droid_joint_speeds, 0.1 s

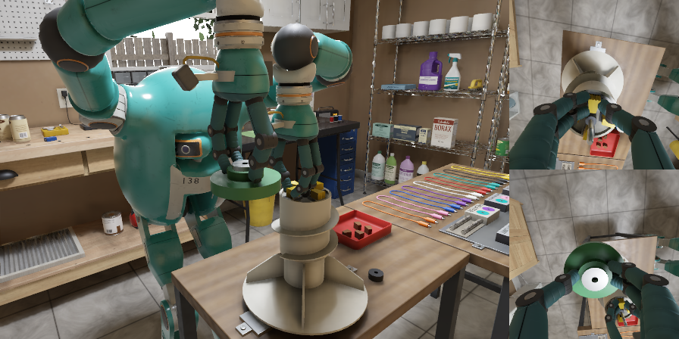R joints 136 49 -92 55 -67 100 35, 625 -167 333, -1 0 -100, -100 0 1, 39, tips 0 -29 145, 12 27 146, -12 29 146. L joints 128 33 -78 69 -76 95 -108, 554 -19 252, -1 0 -100, -99 -15 1, 10, tips 0 13 145, 12 -14 147, -12 -13 146. Torso joints 388. Base. Camera 993 -393 459, -80 53 -29, 56 83 -3

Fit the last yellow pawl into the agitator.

[0.00, 0.00, 0.00, 0.00, 0.00, 0.00, 0.00, 0.81, 0.000, 0.000, 0.000, 0.000, 0.000, 0.000, 0.000, 0.000, 0.000, -0.01, -0.01, 0.00, 0.01, 0.00, -0.01, -0.05, 1.00, 0.000, 0.000, 0.000, 0.000, 0.000, 0.000, 0.000, 0.000, 0.000, 0.000, 0.000, 0.000, 0.00]
